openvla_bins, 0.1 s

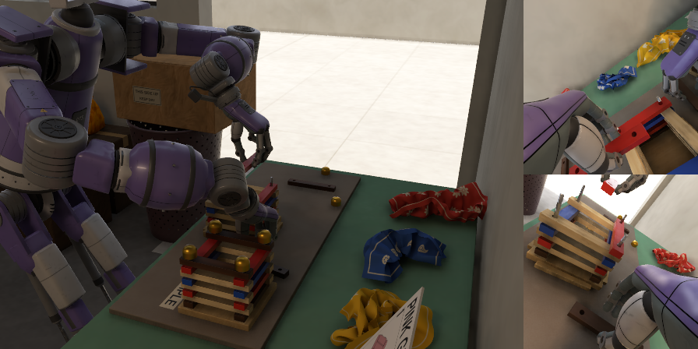R -15 157 1126, 0 92 39, 55 -32 77, 28, tips 14 25 124, 23 68 126, 6 68 126, -10 40 66. L -27 -35 1269, 0 92 39, -93 -15 34, 15, tips 15 -31 124, 24 -60 126, 6 -61 125, -10 -42 56. Base. Camera 634, 1 -92 -39

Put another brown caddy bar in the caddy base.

128 128 128 128 128 128 75 128 128 128 128 128 128 128 128 128 128 128 128 113 132 119 128 128 128 0 128 128 128 128 128 128 128 128 128 128 128 128 128 128 128
